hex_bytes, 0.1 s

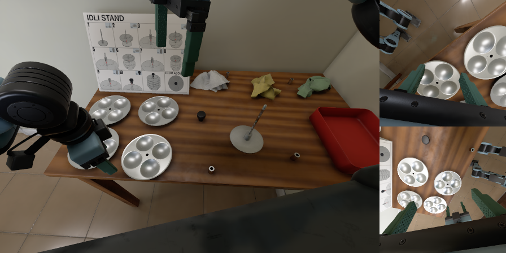R -32 148 288, -16 98 -7, 48 2 -87, 110. L -213 351 161, 0 100 1, -60 -1 80, 69. Base. Camera 465, 0 80 60, 100 0 0

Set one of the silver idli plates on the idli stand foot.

7B28038237F08557AE0008008008008008008005F0800800800
